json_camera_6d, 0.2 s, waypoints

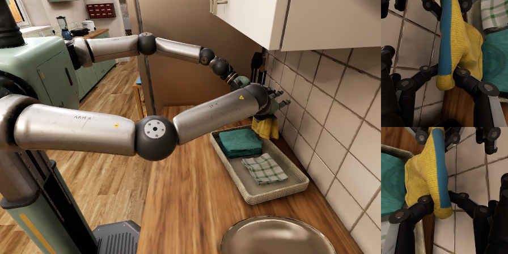R 313 -59 818, 48 6 88, 66 -69 -30, 5, tips 0 -15 144, 23 86 142, 0 8 145, -23 78 145. L 297 -104 898, 69 72 -10, -67 68 29, 5, tips 0 13 144, 23 -78 145, 0 -9 145, -23 -78 145. Base. Camera 1524, -4 -83 -55
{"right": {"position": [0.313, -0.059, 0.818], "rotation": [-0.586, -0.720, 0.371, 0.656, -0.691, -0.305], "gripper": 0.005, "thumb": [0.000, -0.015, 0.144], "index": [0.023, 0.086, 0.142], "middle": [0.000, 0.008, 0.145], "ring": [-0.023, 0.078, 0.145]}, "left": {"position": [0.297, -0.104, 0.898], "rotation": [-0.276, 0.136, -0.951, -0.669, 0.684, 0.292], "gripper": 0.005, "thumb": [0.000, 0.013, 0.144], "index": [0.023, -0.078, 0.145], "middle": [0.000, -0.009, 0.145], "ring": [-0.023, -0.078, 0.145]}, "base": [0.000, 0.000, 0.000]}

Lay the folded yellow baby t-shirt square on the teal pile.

{"right": {"position": [0.316, -0.053, 0.821], "rotation": [-0.585, -0.721, 0.371, 0.656, -0.690, -0.305], "gripper": 0.000, "thumb": [0.000, -0.007, 0.141], "index": [0.023, 0.087, 0.142], "middle": [0.000, -0.001, 0.141], "ring": [-0.023, 0.078, 0.145]}, "left": {"position": [0.299, -0.099, 0.902], "rotation": [-0.277, 0.142, -0.950, -0.669, 0.682, 0.297], "gripper": 0.000, "thumb": [0.000, 0.006, 0.141], "index": [0.023, -0.078, 0.145], "middle": [0.000, 0.000, 0.141], "ring": [-0.023, -0.077, 0.145]}, "base": [0.000, 0.000, 0.000]}
